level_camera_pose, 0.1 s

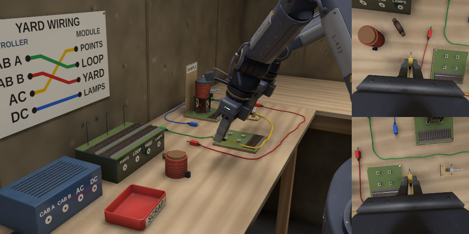R 236 382 1163, -30 94 17, 47 0 88, 12. L 121 381 942, -30 94 16, 46 0 89, 12. Base. Camera 454, 0 33 94, 100 0 0
R559595541470594517547500588012 L530595486470594516546500589012 B500500500

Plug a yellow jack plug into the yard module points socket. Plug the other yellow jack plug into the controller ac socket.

R557583539470594516547500588000 L528583483470594516546500589000
